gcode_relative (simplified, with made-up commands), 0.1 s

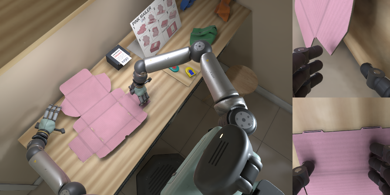R 549 -203 841, -2 10 -99, -100 5 2, 80, tips 0 -49 145, 23 49 146, 0 48 147, -23 48 146. L 814 191 888, 53 -74 -41, -4 46 -89, 55, tips 0 37 145, 23 -35 146, 0 -35 146, -23 -35 146. Base. Camera 214 185 1999, 23 -33 -91, -75 -66 5

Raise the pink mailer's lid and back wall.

T1 G91 G1 X0.0 Y0.0 Z0.0 A0.0 B0.0 C0.0 S81.0
T2 G91 G1 X1.7 Y-14.6 Z-1.4 A0.0 B0.0 C0.0 S55.1
